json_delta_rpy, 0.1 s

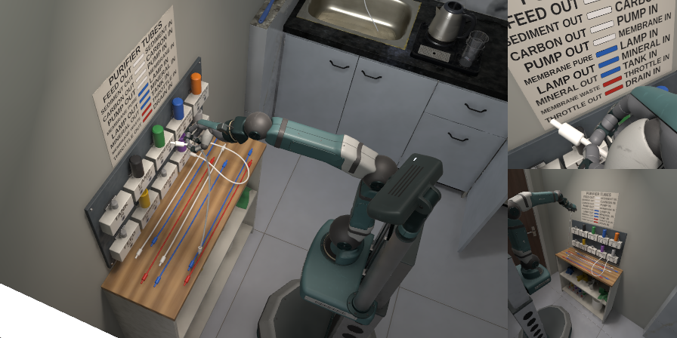R 577 106 1391, 47 63 -61, 74 -66 -11, 0, tips 18 44 106, 18 58 107, 7 45 63. Base. Camera 115 889 2517, 18 -57 -80, -92 -38 6

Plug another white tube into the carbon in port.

{"arm": {"position": {"x": -8.6, "y": -10.9, "z": 0.3}, "rotation": {"roll": 1.3, "pitch": 3.2, "yaw": -2.4}}}
